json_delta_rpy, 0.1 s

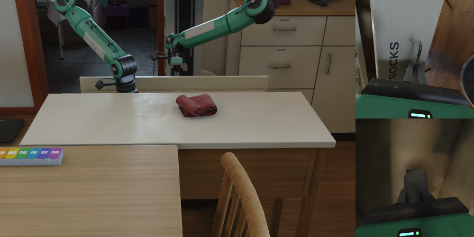R 476 -287 648, -1 0 -100, -98 -21 1, 30. L 359 -85 699, 72 -4 -69, -69 5 -72, 10. Base. Camera 1827 -264 1377, -87 11 -48, 12 99 1

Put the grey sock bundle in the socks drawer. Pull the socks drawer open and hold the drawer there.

{"right": {"position": {"x": -0.3, "y": -0.8, "z": 0.0}, "rotation": {"roll": 0.4, "pitch": -0.1, "yaw": 0.0}, "grip": 0.58}, "left": {"grip": 0.00}}
